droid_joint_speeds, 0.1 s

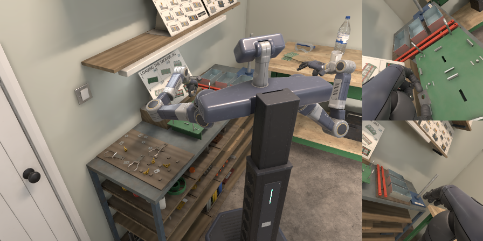R joints 98 55 -23 112 96 -97 -19, 331 -430 311, 47 12 -88, 85 22 48, 96, tips 15 -12 123, 21 106 124, 4 106 125, -13 107 122, -28 104 102. L joints 43 80 -73 81 80 -69 -4, 590 161 165, -1 0 -100, -78 63 1, 15, tips 17 -25 108, 18 -66 108, 6 -44 63, -10 -42 56, -22 -42 51. Torso joints 578. Base. Camera -910 492 1038, 81 -13 -57, -21 -98 -7

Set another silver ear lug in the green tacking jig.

[0.00, 0.00, 0.00, 0.00, 0.00, 0.00, 0.00, 0.00, 0.000, 0.000, 0.000, 0.000, 0.000, 0.000, 0.000, 0.000, 0.000, 0.000, 0.000, 0.000, 0.000, 0.000, 0.000, -0.68, -0.07, 0.08, -1.02, 0.12, 0.16, -0.74, 1.00, 0.000, 0.000, 0.000, 0.000, 0.000, 0.000, 0.000, 0.000, 0.000, 0.000, 0.000, 0.000, 0.000, 0.000, 0.000, 0.000, 0.000, 0.000, 0.00]
